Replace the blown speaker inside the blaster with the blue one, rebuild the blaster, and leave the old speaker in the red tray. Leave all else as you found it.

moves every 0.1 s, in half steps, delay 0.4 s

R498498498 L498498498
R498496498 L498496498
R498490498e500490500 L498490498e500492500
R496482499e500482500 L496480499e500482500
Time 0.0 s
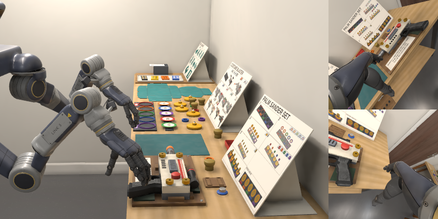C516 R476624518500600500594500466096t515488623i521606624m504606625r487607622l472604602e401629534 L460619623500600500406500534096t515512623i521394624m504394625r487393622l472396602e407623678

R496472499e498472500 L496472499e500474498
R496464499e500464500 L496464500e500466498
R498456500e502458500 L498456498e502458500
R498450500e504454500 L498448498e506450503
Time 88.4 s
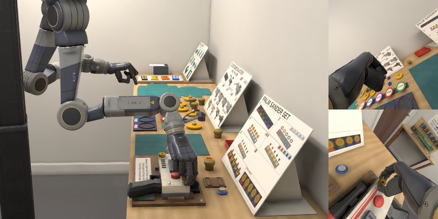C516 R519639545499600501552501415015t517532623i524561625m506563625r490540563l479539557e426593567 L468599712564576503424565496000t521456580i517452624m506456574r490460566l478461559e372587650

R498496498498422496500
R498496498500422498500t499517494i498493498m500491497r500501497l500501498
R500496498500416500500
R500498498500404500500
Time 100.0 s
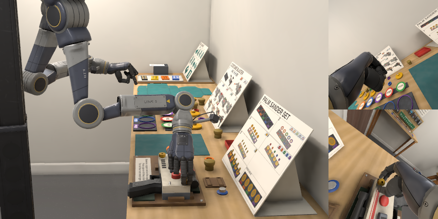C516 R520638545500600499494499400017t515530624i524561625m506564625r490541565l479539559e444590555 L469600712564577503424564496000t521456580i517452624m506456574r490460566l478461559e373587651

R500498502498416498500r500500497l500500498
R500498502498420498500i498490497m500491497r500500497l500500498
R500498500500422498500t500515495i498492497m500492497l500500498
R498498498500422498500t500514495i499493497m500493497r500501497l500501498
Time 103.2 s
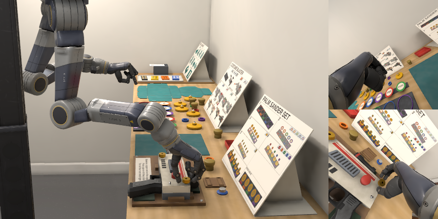C516 R519638546500600501600500506031t516523624i524569625m506569625r490541560l478540556e424593573 L469599712564577503424564496000t521456580i517452624m506456574r490460566l478461559e373587651

R500498500500578500500l500500502
R500500500500578500500t500505500i500496500m500496500r500499502l501499502
R498500500498580500500e544500422
R498498498498584500500t500505500i500496500m500496500
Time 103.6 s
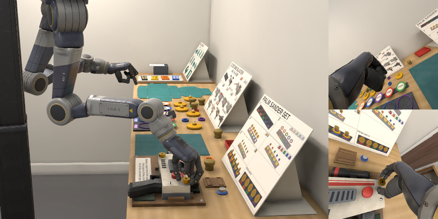C516 R519638545499600501585501448031t515524624i524569625m506570625r490541564l478540557e421593577 L469599712564576503424564496000t521456580i517452624m506456574r490460566l478461559e373587651

R496500494498592500500t500504500i500496500m500501500
R500498500500606500500t500503499i500499500m500499500
R502496502500570500500t501510497i499496499m500496499r500500498l500501498
R500496502502480502500t502518494i499493497m500491497r500500497l501500497
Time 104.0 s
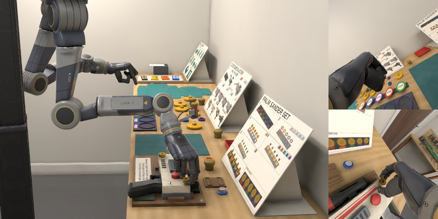C516 R519638545500600500532500405022t515529624i524565625m506566625r490540566l479539559e429593562 L469599712564576503424564496000t521456580i517452624m506456574r490460566l478461559e373587651

R494500500502416502500t502518494i499492498m499492497
R494498500500404500500m499492497r500500497l501500497
R496496500500410500500r500500497
R498498500500416500500t499516495i499493498l500500498
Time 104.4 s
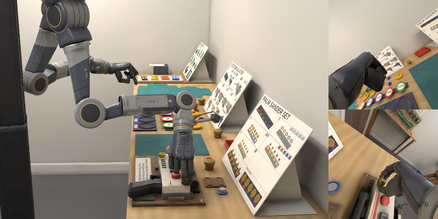C516 R519638545499600501514501401016t516532623i523562624m506564624r490540564l479539557e441590555 L469600712564577503423564496000t521456580i517452624m506456574r490460566l478461559e373587651

R500498500500420498500i499491497m500491497r500500497l500500498
R500496500500420498500l500500498
R500496498498422496500
R500498498500420496500t499517494i498493498r500501498l500501498
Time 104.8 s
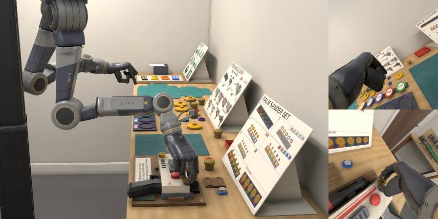C516 R519638546498600501572502430015t517533623i524562625m505564624r490540561l479539555e423593571 L469599712564576503424564496000t521456580i517452624m506456574r490460566l478461559e372587650

R498496498500418498500
R500498498500410500500
R500498498500400500500r500501498l500501499
R500498498500392500500
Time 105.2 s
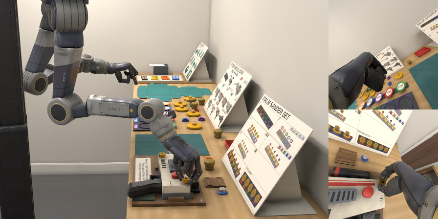C516 R519638546499600500597501475015t516532624i524561624m505564624r490540559l479540553e421593578 L469600712564577503424564496000t521456580i517452624m506456574r490460566l478461559e373587651

R502498498500384500500
R502498500502380500500t498518494m501493497r499501499l500501500
R502498500502380500500
R502498502502380500500t498510497i500497499m500496499r500501500
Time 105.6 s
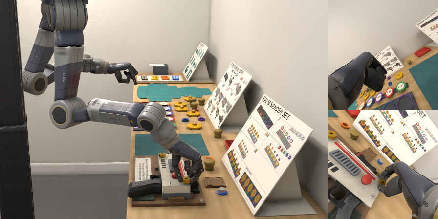C516 R519638545499600499589501546015t516532624i523561625m505563625r490541557l478541551e428593563 L469599712564576503424564496000t521456580i517452624m506456574r490460566l478461559e373587651

R502498502500380500500t500501500i500499500m499500500r501499500l500499500
R502496502500426500500t500499500i500502500m499501500
R502496504500520502500t499498500i499503500m499503500
R498498504500590502500t498497500i499503500m500504500
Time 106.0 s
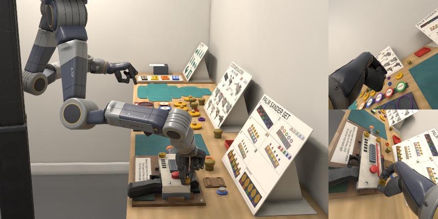C516 R519638545500600500508500600016t517531624i523561625m506563625r490542556l478542551e445584540 L469599712564576503424565496000t521456580i517452624m506456574r490460566l478461559e373587651

R494498502500616500500t498497499i500504500m500505500r500500502l501500501
R494498500500620500500t498497499i501505500r499501504l500499503
R496500500500620502500t498497499m501502500r499499505
R496500502500618502500t499498500l500499506
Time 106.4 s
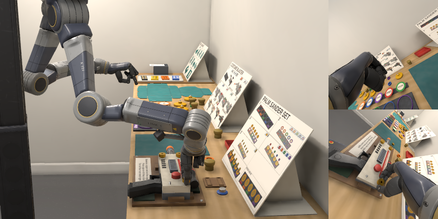C516 R520638545500600500531500595024t516527624i523565625m505566625r491541556l478541551e445584540 L469600712564577503424564496000t521456580i517452624m506456574r490460566l478461559e373587651

R496500502498614502500m501501501r500498504
R496500500498606500500t500500501r500500502
R498500500498594500500r500500502l501499502
R498498500498584500500r500500502l501500501
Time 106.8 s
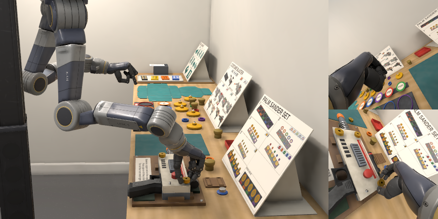C516 R519638545500600501593500536031t515523624i524569625m506569625r490540561l478540556e429593563 L469599712564577503424564496000t521456580i517452624m506456574r490460566l478461559e373587651

R498498500498580500500r500500502l501500501
R498500502500578500500l500500501
R498500502500576500500r500501501
R500500500498578500500t500506500i500497501m500494500
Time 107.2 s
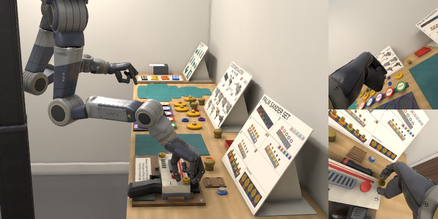C516 R519638545500600500597500476031t515523624i524569625m507570626r490539564l479539559e421593577 L469600712564577503424564496000t521456580i517452624m506456574r490460566l478461559e373587651

R500500500498582500500
R498500500500586500500i500496500m500494500e568496416
R498500498500594502500t500501499i500498499m500498499
R496500496500606502500t500504499i500497499m499496498l500500499
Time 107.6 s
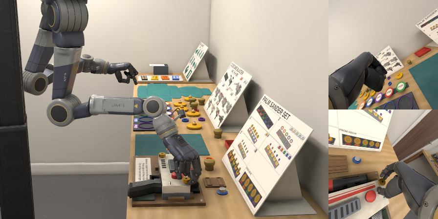C516 R519638546500600501567501426030t515524625i524569625m507569626r490540565l479539560e423593572 L469600712564576503424564496000t521456580i517452624m506456574r490460566l478461559e373587651

R500496500500570500500t501512496i499495498m499495497r500500497l501500498
R500496502500480502500t502519494i499492498m499492497l501500497
R496498500502416502500i499493498m500491496r500500497
R494496500502402500500m500491497r500500497l501500497
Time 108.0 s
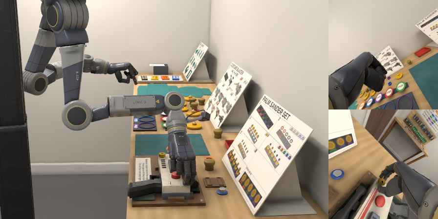C516 R519638545500600500502500400021t515528624i524565625m506564625r490540566l478539560e441591556 L469599712564576503424564496000t521456580i517452624m506456574r490460566l478461559e373587651

R496498500500408500500t500516495i499494498r500500497
R500498502500414498500i499493498l501501498
R500498500500420498500r500500497l500500498
R500498500498422498500
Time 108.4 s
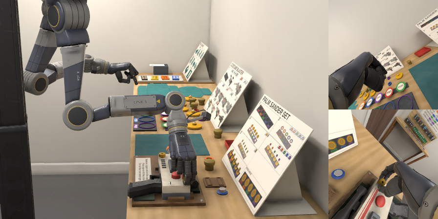C516 R519638545499600501540501409016t517532623i523562624m506563624r490540562l479539556e429593563 L469599712564576503424564496000t521456580i517452624m506456574r490460566l478461559e372587650

R498496500498422498500t499516495r500501497l500500498
R498496498500422498500
R498498498500420498500
R500498498500412500500t499516494i499494498r499501499l500501499
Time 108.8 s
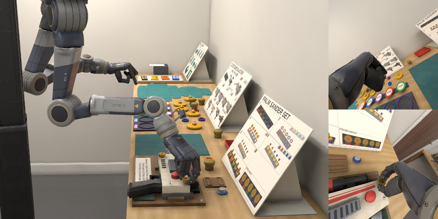C516 R519638546499600500586501449016t516532623i523562624m506563625r490540559l479539554e421593577 L469600712564577503424564496000t521456580i517452624m506456574r490460566l478461559e373587651

R500498498500398500500
R500498500500386500500e546494394
R500498500502382500500t498517495r500501499l500501499
R500498498502380500500
